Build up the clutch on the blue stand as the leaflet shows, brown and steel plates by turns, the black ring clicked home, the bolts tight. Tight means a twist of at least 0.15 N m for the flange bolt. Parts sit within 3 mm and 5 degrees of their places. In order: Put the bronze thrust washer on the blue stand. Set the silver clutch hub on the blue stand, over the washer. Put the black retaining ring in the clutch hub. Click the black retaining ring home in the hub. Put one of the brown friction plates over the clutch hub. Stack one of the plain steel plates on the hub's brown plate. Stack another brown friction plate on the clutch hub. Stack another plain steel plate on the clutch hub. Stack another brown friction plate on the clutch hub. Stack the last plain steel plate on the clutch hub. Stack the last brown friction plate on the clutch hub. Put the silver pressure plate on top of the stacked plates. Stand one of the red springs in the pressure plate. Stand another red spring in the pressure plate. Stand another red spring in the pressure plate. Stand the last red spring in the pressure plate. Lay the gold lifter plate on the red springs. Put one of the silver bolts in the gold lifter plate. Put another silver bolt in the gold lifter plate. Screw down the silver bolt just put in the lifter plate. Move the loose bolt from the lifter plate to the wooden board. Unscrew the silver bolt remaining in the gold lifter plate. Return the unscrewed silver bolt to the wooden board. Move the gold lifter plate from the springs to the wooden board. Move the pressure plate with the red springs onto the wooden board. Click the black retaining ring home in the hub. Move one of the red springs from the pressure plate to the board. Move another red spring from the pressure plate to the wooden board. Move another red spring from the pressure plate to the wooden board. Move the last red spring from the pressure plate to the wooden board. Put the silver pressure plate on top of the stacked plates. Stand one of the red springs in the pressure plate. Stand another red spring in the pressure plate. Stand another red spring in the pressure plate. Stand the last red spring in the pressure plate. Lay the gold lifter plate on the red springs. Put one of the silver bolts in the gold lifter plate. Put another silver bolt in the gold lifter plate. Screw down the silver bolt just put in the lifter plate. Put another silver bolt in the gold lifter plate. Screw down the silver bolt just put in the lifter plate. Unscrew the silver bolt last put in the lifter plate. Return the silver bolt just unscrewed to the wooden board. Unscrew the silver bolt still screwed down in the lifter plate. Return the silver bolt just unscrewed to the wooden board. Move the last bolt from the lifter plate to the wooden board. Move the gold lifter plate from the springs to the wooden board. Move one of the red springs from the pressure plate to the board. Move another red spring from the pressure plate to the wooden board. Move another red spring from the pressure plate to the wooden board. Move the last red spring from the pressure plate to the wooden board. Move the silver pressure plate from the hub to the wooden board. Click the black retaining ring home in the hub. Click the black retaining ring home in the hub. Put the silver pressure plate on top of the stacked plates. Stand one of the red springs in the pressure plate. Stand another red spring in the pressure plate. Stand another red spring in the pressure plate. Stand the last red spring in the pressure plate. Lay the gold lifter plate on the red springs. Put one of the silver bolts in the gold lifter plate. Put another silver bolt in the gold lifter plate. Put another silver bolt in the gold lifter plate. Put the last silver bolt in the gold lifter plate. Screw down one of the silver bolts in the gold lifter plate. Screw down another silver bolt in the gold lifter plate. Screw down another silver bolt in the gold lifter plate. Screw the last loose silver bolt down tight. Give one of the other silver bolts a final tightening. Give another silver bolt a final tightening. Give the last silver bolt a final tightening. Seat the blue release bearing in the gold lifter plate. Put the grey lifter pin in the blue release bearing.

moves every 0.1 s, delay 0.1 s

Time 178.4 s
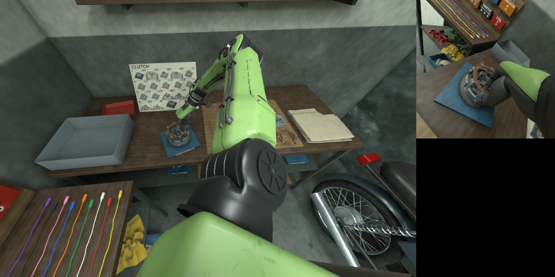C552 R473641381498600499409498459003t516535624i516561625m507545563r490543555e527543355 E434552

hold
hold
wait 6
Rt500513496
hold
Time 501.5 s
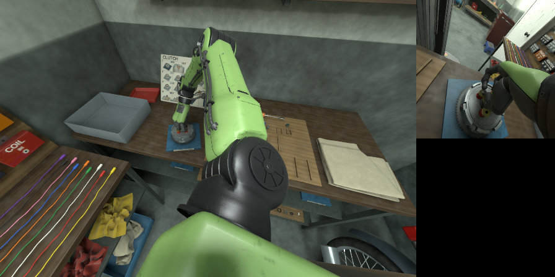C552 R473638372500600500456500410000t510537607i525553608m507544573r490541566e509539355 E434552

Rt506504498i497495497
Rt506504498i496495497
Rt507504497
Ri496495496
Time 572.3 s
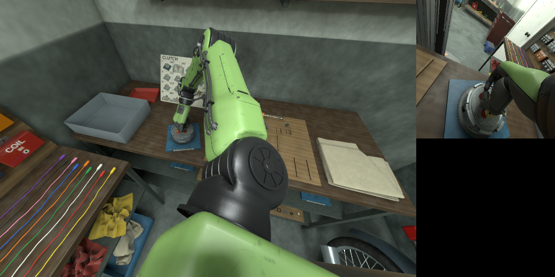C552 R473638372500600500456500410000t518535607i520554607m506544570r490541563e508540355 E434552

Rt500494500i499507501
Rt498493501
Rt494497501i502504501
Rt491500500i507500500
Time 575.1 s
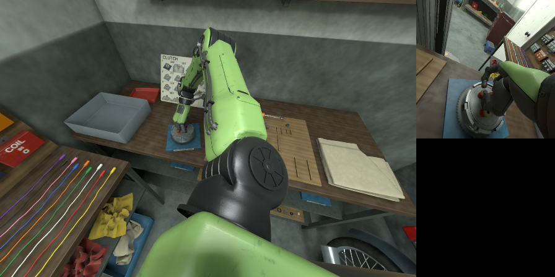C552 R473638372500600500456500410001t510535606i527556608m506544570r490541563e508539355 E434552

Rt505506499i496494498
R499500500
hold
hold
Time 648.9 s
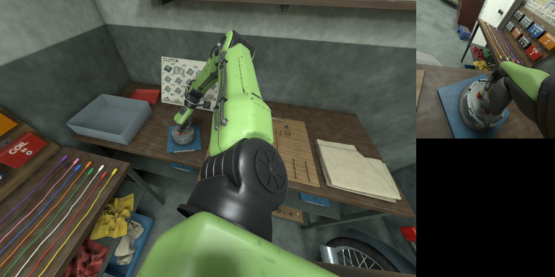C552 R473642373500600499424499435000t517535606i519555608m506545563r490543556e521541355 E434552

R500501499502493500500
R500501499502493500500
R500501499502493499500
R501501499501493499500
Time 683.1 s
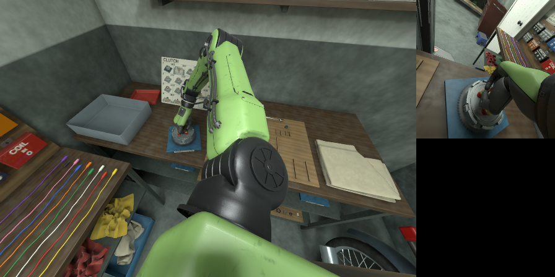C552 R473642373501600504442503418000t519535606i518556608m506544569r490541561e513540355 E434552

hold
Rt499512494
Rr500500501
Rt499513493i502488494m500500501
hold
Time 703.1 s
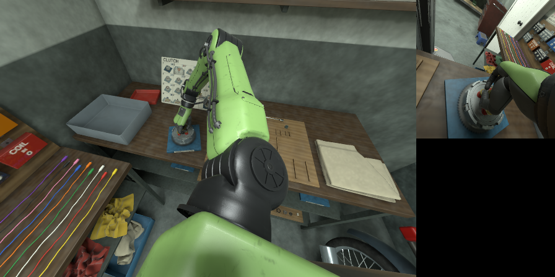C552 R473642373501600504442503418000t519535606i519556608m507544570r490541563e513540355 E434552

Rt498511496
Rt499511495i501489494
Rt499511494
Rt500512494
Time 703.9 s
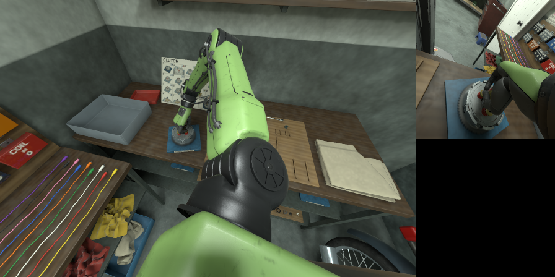C552 R473642373501600504442503418000t515536608i518556609m507544570r490541563e513540356 E434552

Rt501510495i504492496
Rt497504497i504496498
Rt494499499i503502499
Rt495498499i503503500
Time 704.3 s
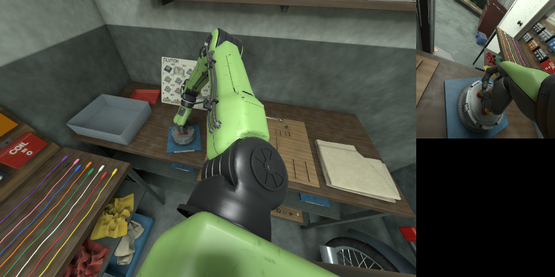C552 R473642373501600504442503418000t513537607i525554608m507544570r490541563e513540355 E434552

Rt499497499i501505500
Rt504496500i496505500
Rt507496500i492504500
Rt501500500i499500500
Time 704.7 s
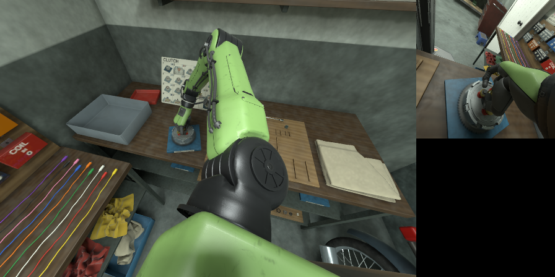C552 R473642373501600504442503418003t512534606i525560608m507544570r490541563e513540355 E434552

Rt499500500i501500500m500500501r500500501
Rt502499500i498501500m500499503r500499503
Rt504497500i494503499m499499504
Rt504504500i495495499
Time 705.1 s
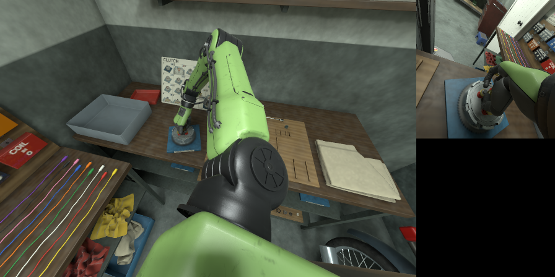C552 R473642373501600504442503418004t515533606i522561608m507544572r490541565e513540355 E434552

Ri498495500
Rt501504500
Rt500498500i500495500
Rt500499499i500498499
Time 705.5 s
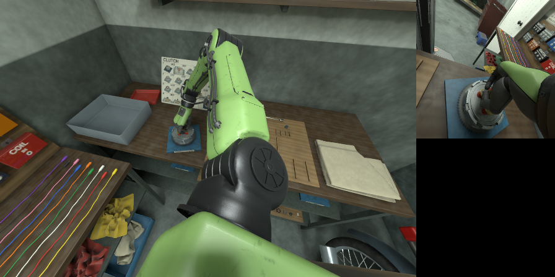C552 R473642373501600504442503418000t517536607i518557608m506543574r490540566e513540355 E434552

Rt501503497i501495497m500500498r500500498
Rt501505497i501495496m500500497r500500497
hold
Rt501507497i502493496m500500497r500500497
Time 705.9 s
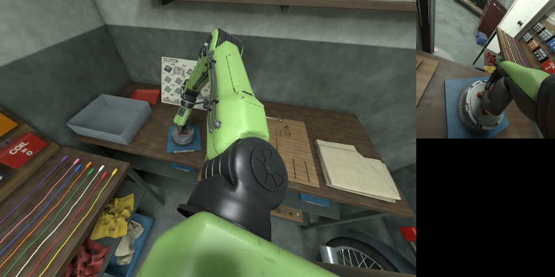C552 R473642373501600504442503418000t517535606i519556608m506543572r490540564e513540355 E434552

Rt501508497i502492496m500500497r500500497
Rm500500497
Rt501509496i501491495m500500497r500500497
hold
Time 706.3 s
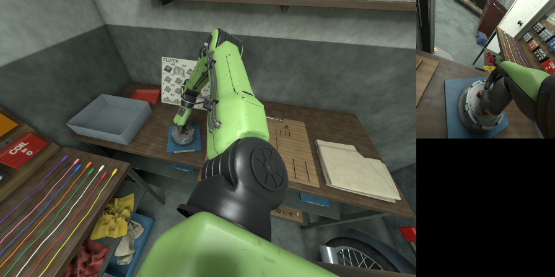C552 R473642373501600504442503418000t518535606i520556608m506543569r490540560e513540355 E434552

Ri501490494m500500497r500501497
hold
Rm501500497
Rt500509495m500501498r500501499
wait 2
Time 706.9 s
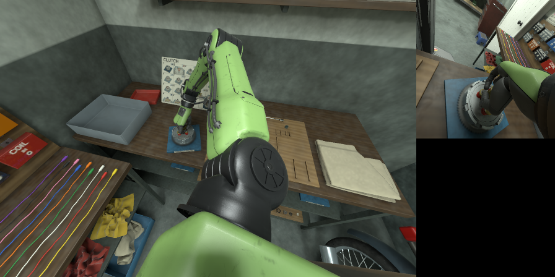C552 R473642373501600504442503418000t518535606i520556608m506544564r490542557e513540355 E434552

Rm500501499r500501499
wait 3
Rt501509496i500492496m500500501r500500501
Rt500501499i500501499m500500502r500499502
Rt500497500i500505500m500500503
Rt501497500r500499502
Rt502497500i499504500m500500502r500500502
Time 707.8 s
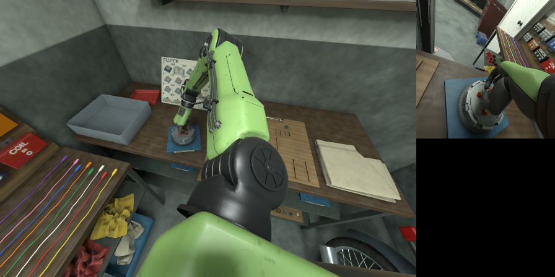C552 R473642373501600504442503418002t518534606i520559608m506545565r490542557e513540355 E434552

Rt503499500i498501500m500500502r500500502
Rt503500500r500500502
Rt501502500i499497500m500500502
Rt500507498i501491498
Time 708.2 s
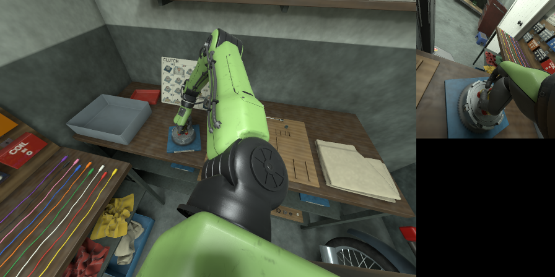C552 R473642373501600504442503418005t521533606i518561608m506545567r490542560e513540355 E434552

Rt499512496i502487496r500500501
Rt497511496i502488495
Rm500500501
Ri502489494
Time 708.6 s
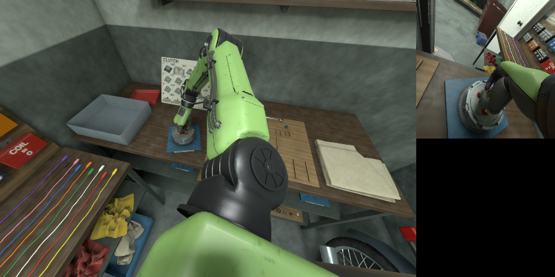C552 R473642373501600504442503418000t520535607i518556609m506545568r490542561e513540355 E434552

Rt499511494
Rt499512493
Rr500500501
Rt498513493i502488494
hold
Rm500500501
Rt495502499i508497500
Rt493500499i509499500
Rt493499499i508501499
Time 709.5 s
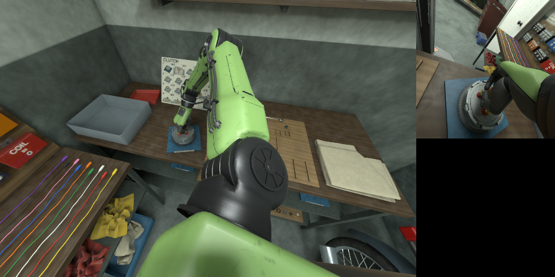C552 R473642373500600504442503418000t516536607i520556609m506545570r490542562e513540355 E434552

Rt497498499i503503499
Rt503497499i498505499
Rt508497500i493504500
Rt511497500i491503500
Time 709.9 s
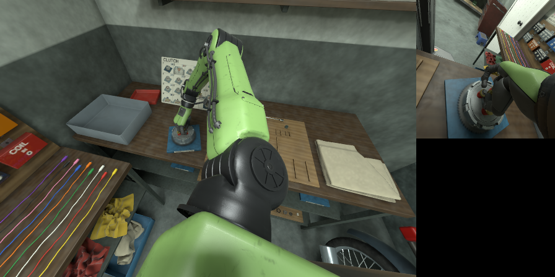C552 R473642373501600504442503418001t511535606i527558608m506545570r490542562e513540355 E434552

Rt508500500i493500500
Rt504504498i498494498
Rt500510496i501488496
Rt499513496i502486495
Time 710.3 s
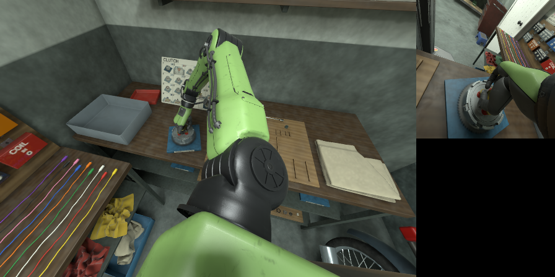C552 R473642373501600504442503418003t521534606i518559608m506545570r490542562e513540355 E434552

Rt497511496
hold
Rt498512494
Rt498512493i502489493
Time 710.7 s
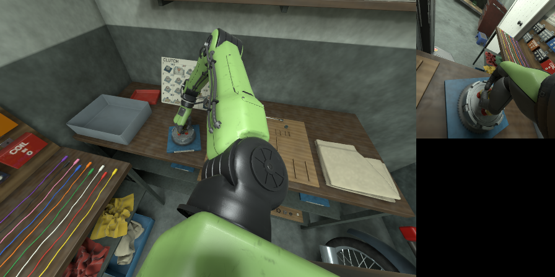C552 R473642373501600504442503418000t519535607i518556608m506545570r490542562e513540355 E434552

Rt498513493
Ri502489494
Rt499514493
Ri503489495
hold
Rt500509495i503492496
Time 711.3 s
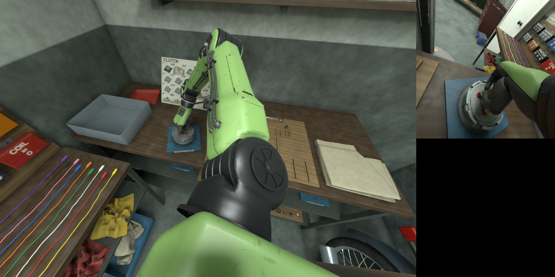C552 R473642373500600504442503418000t517536608i520556609m506545570r490542562e513540355 E434552

Rt497503498i500498498
Rt496498499i502503500
Rt496497499i502504500
Rt500497499i500505500
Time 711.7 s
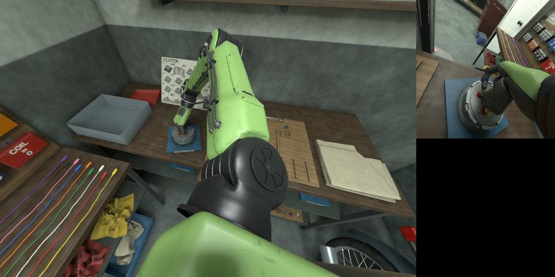C552 R473642373501600504442503418000t512537606i527554608m506545570r490542562e513540355 E434552

Rt505497500i496504500
Rt508498500i494503500
Rt499500500i501500500
Rt499500500i500501500m500500502r500499502
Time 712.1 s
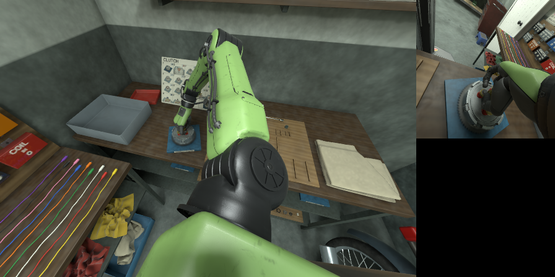C552 R473642373501600504442503418003t515534606i524560608m506545570r490542562e513540355 E434552

Rt501498501i495502500m500499504r500498504
Ri492503500m500499504
Rt503497500
hold
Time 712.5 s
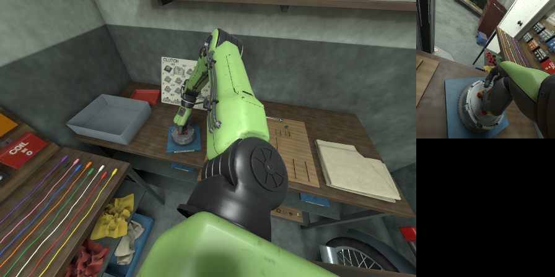C552 R473642373501600504442503418005t516532607i520562608m506544573r490540565e513540355 E434552

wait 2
Rt500502500i500497499
Rt501505500i501494499
Ri501495500
Rt500503500i500495500
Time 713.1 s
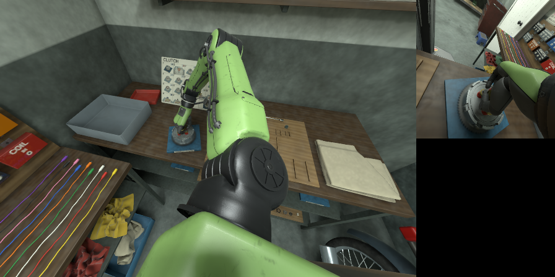C552 R473642373501600504442503418004t517533606i518560608m506544574r490540566e513540355 E434552

Rt500502500i501495500
Rt499500500i501495500
Rt500499499i500498499
Rt500503497i500496496m500500498r500501498
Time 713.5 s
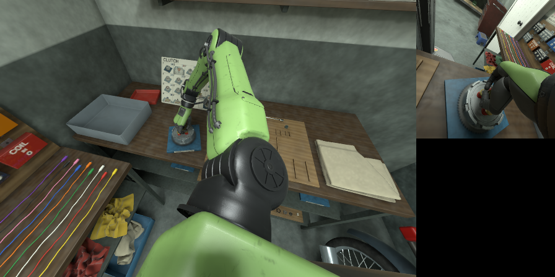C552 R473642373501600504442503418000t518535607i519556609m506544574r490540566e513540355 E434552

Rt501507496i501493495m500500497r500500497
Rt502508496i502492495m500500497
Rt501509496i502490495m500500497r500500497
Rt501508496i502491495m500500497r500500497
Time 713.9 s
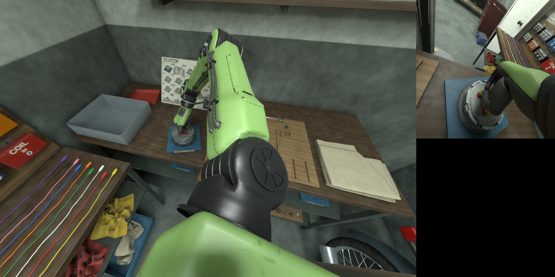C552 R473642373501600504442503418000t518535606i519556608m506544572r490540563e513540355 E434552

Rt500505498i501494497m500500497
Rt500504498i500495497m500500497r500500497
Rt500505498m500500497
Rm500500497r500501497
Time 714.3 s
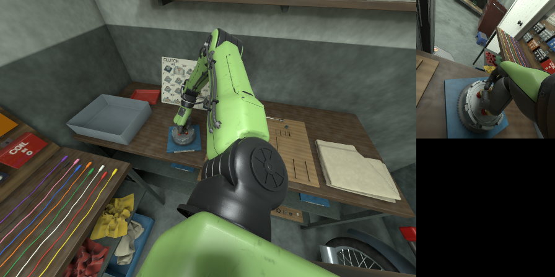C552 R473642373501600504442503418000t518535606i519555608m506544568r490540560e513540355 E434552

Rt500504499m500500497
Rt500504498
Rm500501498r500501499
Rr500502499
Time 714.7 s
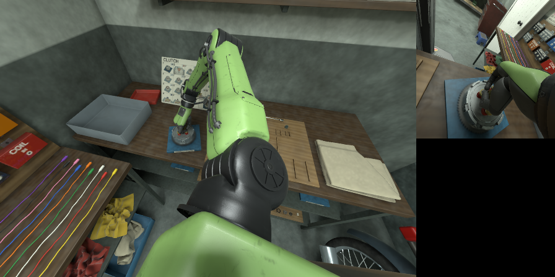C552 R473642373501600504442503418000t518535606i519555608m506544564r490542557e513540355 E434552

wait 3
Rt501507497i501494497m500500501r500500501
Rt500499499i500503499m500500502r500499502
Rt500497500i500505500m500500503
Rt501497500m500500503r500499502
Rr500500502
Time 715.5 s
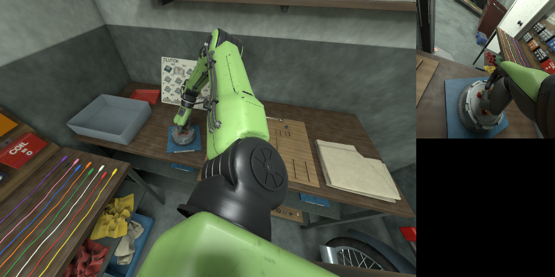C552 R473642373501600504442503418003t518534606i519559608m506545566r490542558e513540355 E434552

Rm500500502r500500502
Rt501500500i500499500r500500502
Rt500503499i500496499m500500502
Rt500508497i501490497
Rt500512495i502487495r500500501
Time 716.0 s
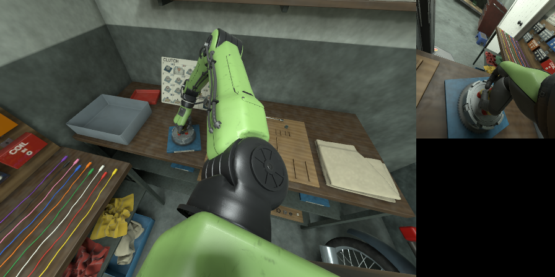C552 R473642373501600504442503418002t519534606i519558608m506545568r490542561e513540355 E434552

Rt498511496i502488495
Rm500500501
hold
Rt499512494
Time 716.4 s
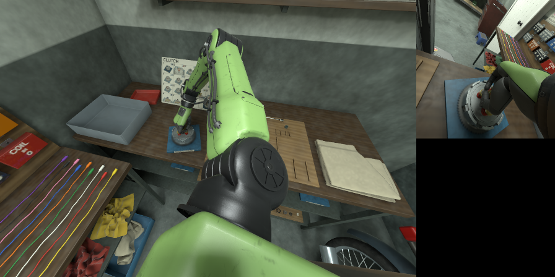C552 R473642373501600504442503418000t517535607i519555608m507545570r490542561e513540355 E434552

Rr500500501
Rt499513494i502488494
hold
Rt500513493
Rt500513493
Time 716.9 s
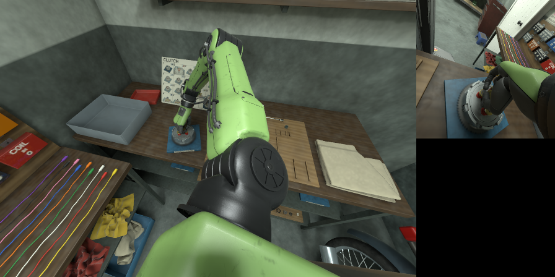C552 R473642373501600504442503418000t516536607i522555609m506545570r490542562e513540355 E434552

Rt495502499i503498499
Rt493499499i505500499
Ri505502499
Rt499498499i502504500
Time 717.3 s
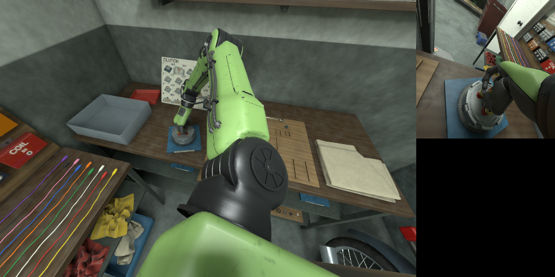C552 R473642373501600504442503418000t510537607i526554608m506545570r490542562e513540355 E434552

Rt503497499i497505500
Rt507497500i492504500
Rt509497500i492502500
Rt506500500i495499500
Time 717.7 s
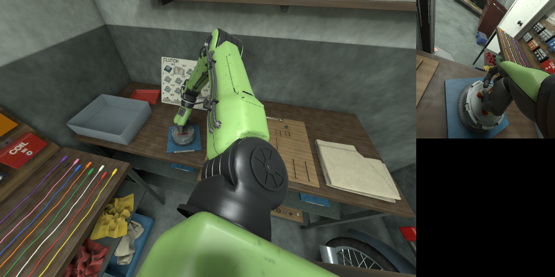C552 R473642373501600504442503418004t515533606i522560608m506545570r490542562e513540355 E434552

Rt503505498i499493498
Rt501511496i502488495
Rt501512496i502487495
Rt498511496
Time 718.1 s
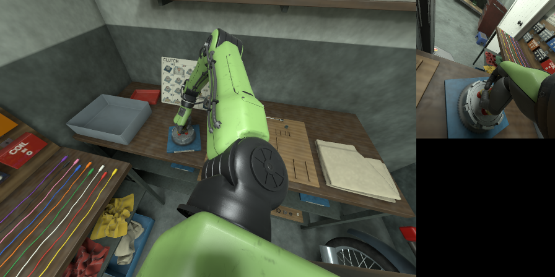C552 R473642373501600504442503418000t519535606i519556608m506545570r490542562e513540355 E434552

Rt498511495i501488494
Rt498512494
hold
Ri498489493
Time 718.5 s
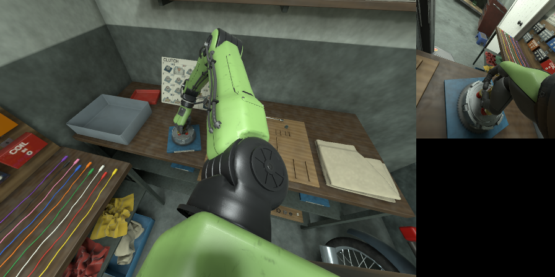C552 R473642373501600504442503418000t517536607i523555609m507545570r490542562e513540355 E434552

Rt500513494i497489493
hold
Ri498488493
hold
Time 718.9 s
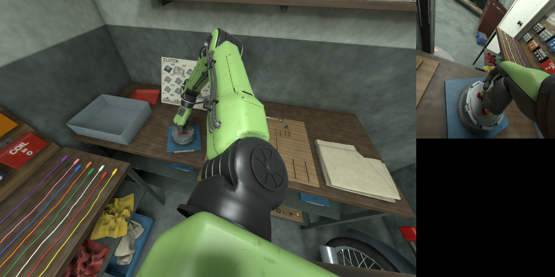C552 R473642373501600504442503418000t515536607i522555609m507545570r490542562e513540355 E434552

Rt500508496i500493496
Rt496502498i502499498
Rt493499498i503502499
Rt495498499i502503500
